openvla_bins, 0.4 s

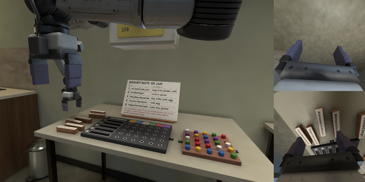R -417 104 935, -3 99 15, 42 -13 90, 94. L -193 -25 347, -2 99 17, 94 8 -34, 94. Camera 372, 2 -99 -16

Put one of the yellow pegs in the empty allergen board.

129 125 134 128 126 126 255 128 128 128 128 128 128 255
